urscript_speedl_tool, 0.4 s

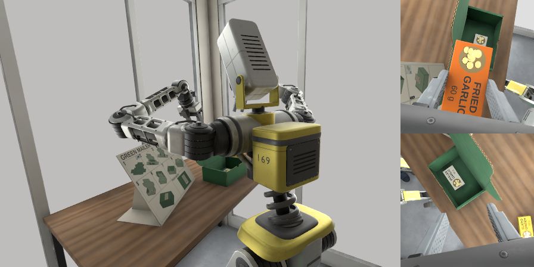R 224 67 1146, -33 93 -17, -47 0 88, 60. L -23 121 926, 29 88 37, 78 0 -62, 57. Base. Camera 438, -1 17 99, 100 7 0

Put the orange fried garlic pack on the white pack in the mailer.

speedl(in_tool([0.000, 0.000, 0.000, 0.00, 0.00, 0.00]), a=5) # right
rq_move(115) # right
speedl(in_tool([0.088, 0.107, 0.182, -0.02, -0.01, 0.04]), a=5) # left
rq_move(126) # left
set_base([0.000, 0.000, 0.000])
